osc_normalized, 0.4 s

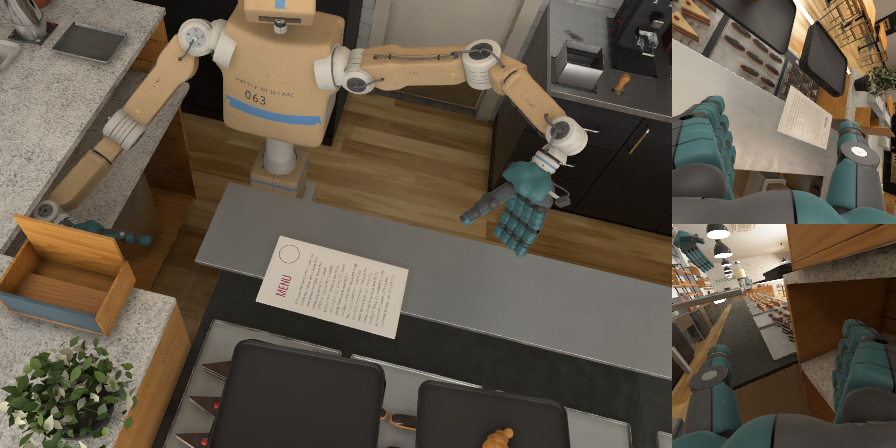R 650 -278 1114, 34 94 -7, 91 -35 -21, 156, tips 0 -96 181, 43 93 184, 14 93 184, -14 93 184, -43 93 184. L 479 663 1455, 60 -37 -71, 28 -74 62, 156, tips 0 97 180, 43 -93 183, 14 -93 183, -14 -93 183, -43 -93 183. Camera 1295 360 2516, -56 -5 -83, -22 97 9

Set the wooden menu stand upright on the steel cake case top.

[0.000, 0.001, 0.000, 0.000, 0.000, 0.000, -1.00, 0.000, 0.000, 0.000, 0.000, 0.000, 0.000, 0.000, 0.000, 0.000, 0.000, 0.000, 0.000, 0.000, 0.000, 0.000, 0.401, -0.112, -0.189, -0.663, -0.288, 0.324, -1.00, 0.000, 0.000, 0.000, 0.000, 0.000, 0.000, 0.000, 0.000, 0.000, 0.000, 0.000, 0.000, 0.000, 0.000, 0.000]
